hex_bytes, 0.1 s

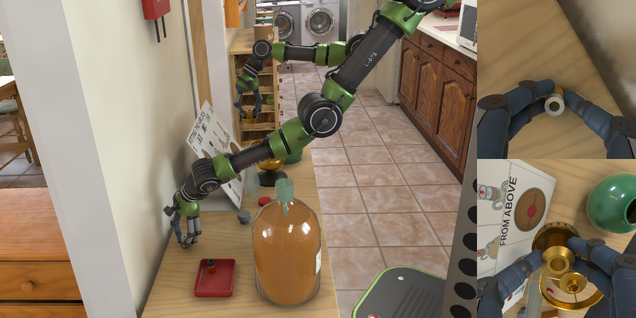R 1 545 1550, 0 100 -1, 95 0 32, 23, tips 0 -21 145, 12 20 146, -12 20 146. L -218 750 1036, -17 97 -18, -74 0 67, 10, tips 0 15 145, 12 -10 146, -12 -14 147. Base. Camera 777, -3 43 90, 100 7 0

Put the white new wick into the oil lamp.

800800800800800800EF98008008008008008008008008008168007A9800800800FFF8007FE7F380080080080080C800800800800
